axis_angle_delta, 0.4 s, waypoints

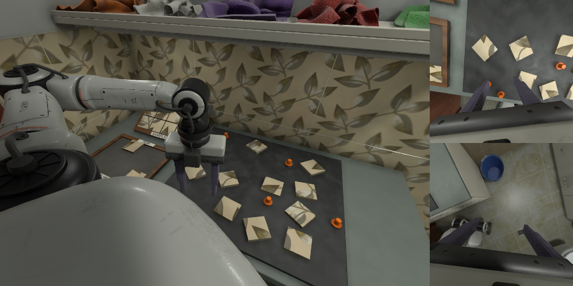R 419 -336 220, 0 0 -100, 0 -100 0, 128. L 269 372 62, 0 0 -100, 75 -66 0, 70. Base. Head 56 38. Camera 118 72 476, 44 65 -62, 83 -56 0

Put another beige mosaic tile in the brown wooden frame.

right position: 0.0 0.0 0.0; rotation: 0.94 0.34 -0.02 0.1
left position: 6.2 -12.9 -0.5; rotation: -0.03 -0.03 1.00 12.1
base: 0.0 0.0 0.0
